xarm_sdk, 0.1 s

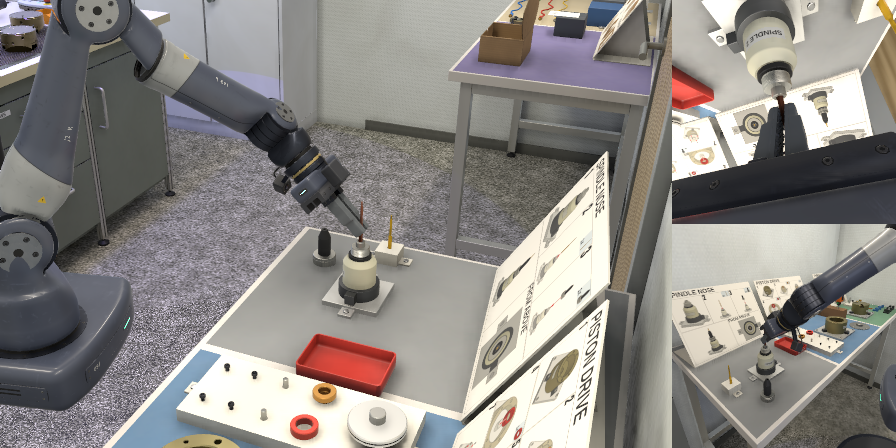R 561 192 988, 69 -17 -70, 24 97 0, 5. Camera 672 -915 1593, -12 87 -48, 99 14 1
arm.set_servo_cartesian([561.2, 192.3, 987.5, -179.9, 45.4, 166.2])
arm.set_gripper_position(40)

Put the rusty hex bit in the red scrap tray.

arm.set_servo_cartesian([561.6, 190.5, 1009.9, -179.7, 44.6, 166.4])
arm.set_gripper_position(2)
